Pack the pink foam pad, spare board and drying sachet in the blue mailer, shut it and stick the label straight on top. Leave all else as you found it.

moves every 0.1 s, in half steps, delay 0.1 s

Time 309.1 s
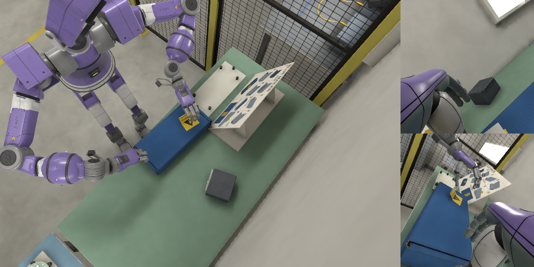C569 R438799334516598510584481551048t515516624i521579626m504579625r487579622e336754322 L492800385525586455459551575063t515494624i521416626m504416625r488415622e491749495

R591518576492484509500t500503500i500495500m500495500r500494499e615502499 L485510523482494488500
R593516576492484509500t500503500i500494500m500495500r500494499 L485512523482494488500
R591520574494484509500t500504500i500494500m500495500r500494500 L485514523482494488500
R570514557494488507500i500494500m500495500 L489508516486494491500
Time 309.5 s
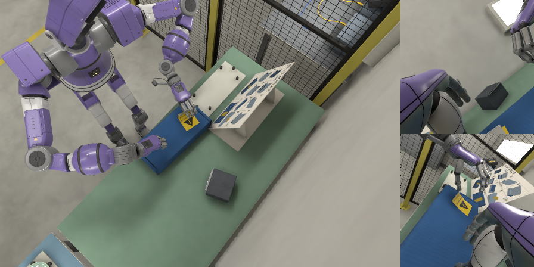C569 R457803350508599506578490561038t515519624i521572626m504572625r487571621e360755321 L490801390533577446460564566064t515495624i521416626m504416625r488415622e489750498

R536508532t500504500i500494500m500495500r500495500 L494506509491496496500
Rt500504500i500494500m500495500r500495500 Lt499500500
Rt500504500i500494500m500495500r500495500
Rt499504500i500494500m500495500r500495500
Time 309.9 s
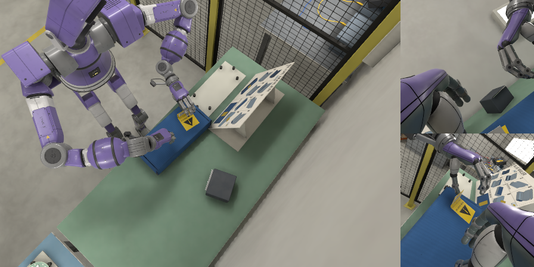C569 R464805355505600504576493565026t516524624i521564626m504566625r487565622e372756324 L489802391537573442461569561064t515495624i521416626m504416625r488415622e487753498

Rt499504500i500494500m500495500r500495500
Rt500504500i500494500m500495500r500495500
Rt500504500i500494500m500495500r500495500 L502498500t500499501
Rt500505500i500493500m500494500r500494500
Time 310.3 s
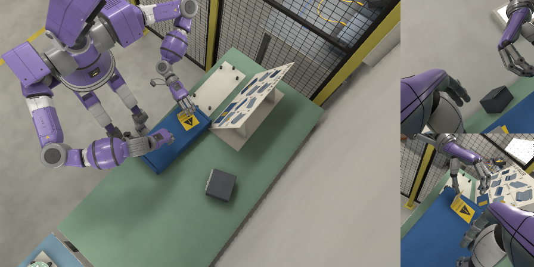C569 R464805355506600504576493565014t515529624i521556626m504560626r487558622e372756324 L489802391537573442461569561064t515495624i521416626m504416625r488415622e487753498

Rt500505500m500494499r500494500 Lt500499500
Rt500505500m500494500r500495500
Rt500505500m500496500
Rt500505500
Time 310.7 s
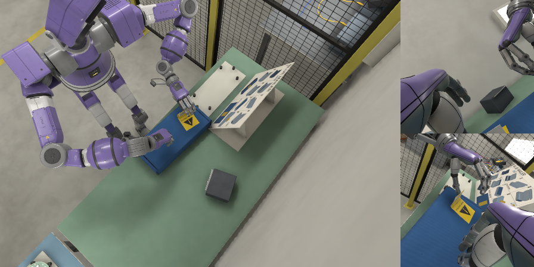C569 R464805355506600505576493565002t515535624i521551626m504552626r487551622e372756324 L489802391537573442461569561063t515494625i521416626m504416625r488415622e488752498

Rt500505500 L500502502
Rt500505500 L496508507496498497500
Rt500505500 L493512513491498494500
Rt500506498i500496498m500498499 L491516516489498492500t499501500
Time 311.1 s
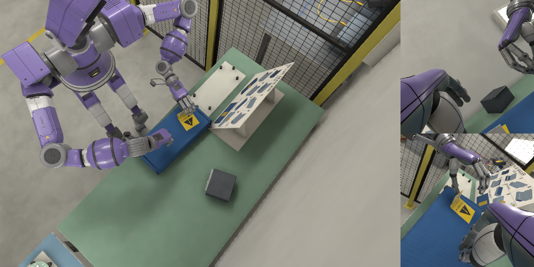C569 R464805355506600505576493565000t515540625i521551626m504551625r487551622e372756324 L488803392538571441461570560063t516494625i521416626m504416625r488415622e487753498

Rt501512495i499492497m500496498 L489516516489496492500
Rt502518492i499489495m500495497 L489516516489496494500
Rt504529486i499484492m501493496 L491516513491498494500t498503499
hold
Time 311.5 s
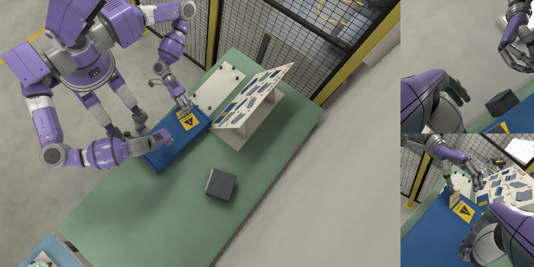C569 R464805355506600505576493565000t513542624i520548625m504549624r487551622e372756324 L486805396543564437464576553062t515492625i521416626m504416625r488415622e486757499

Ri499485492
Rt505526487 L502504498t499503500
L502504500498500500500
L500500500t500499501
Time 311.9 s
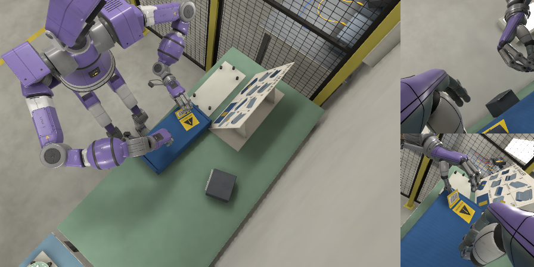C569 R464805355506600505576493565000t514544623i521550625m505549624r487551622e372756324 L486806396544563436465577552065t514496624i521416626m504416625r488415622e485758499

Lt501496501
Lt501495501
Lt501500500m500501500r500501500
L498504502t500496500i500506500m500507500r500507500
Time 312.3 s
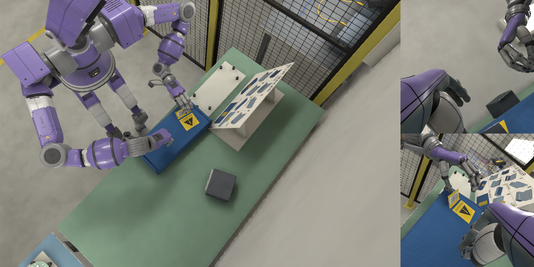C569 R464805355506600505576493565000t514545623i521550625m505549624r487551622e372756324 L486806396544563435465578552062t515492625i521416626m504416625r488415622e485758499

L497508504t500491500i500511500m500512500r500512500
L495512505t500490500i500511500m500512500r500512500
L495512505t500490500i500512500m500513500r500512500
L495514505t500490500i500509500m500511500r500511500
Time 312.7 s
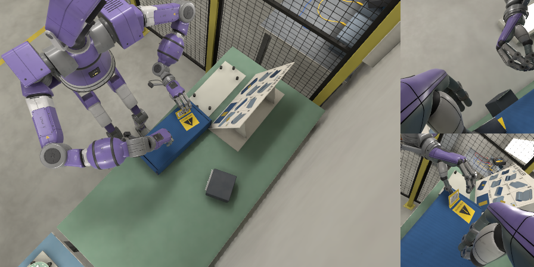C569 R464805355506600505576493565000t514545623i521550625m505549624r487551622e372756324 L485808397544563435465578552041t515484625i521427626m504428626r488428622e485759499

L497514505t500489500i500507500m500506500r500506500
L496512507t500491499i500503499m500501499r500504500
L494512507t501491498i499508498m500504499
Lt500497500i500502500m500501500
